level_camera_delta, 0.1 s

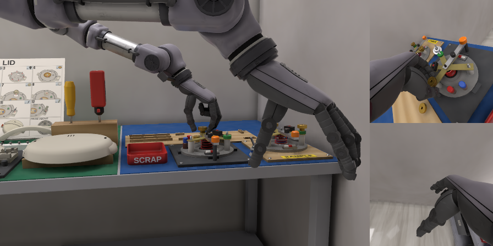R 151 140 492, 0 100 0, 95 0 -30, 96, tips 15 -12 123, 26 105 124, 5 106 125, -16 106 122, -40 102 103. L 45 196 1061, 0 100 1, -97 -1 23, 28, tips 15 -25 124, 22 -68 126, 5 -68 126, -11 -40 66, -27 -38 59. Base. Camera 253, 0 17 99, 100 1 0

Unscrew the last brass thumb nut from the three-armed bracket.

R500500500 L500500501499539500499t500500500i500500500m500500500r500500500l500500500 B500500500
